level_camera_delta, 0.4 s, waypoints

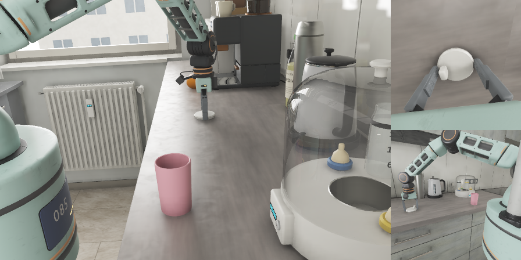R 12 363 1091, 0 100 0, -3 0 100, 70. Camera 377, -2 36 93, 100 5 0

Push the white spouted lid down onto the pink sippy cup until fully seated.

R497392476500500500490
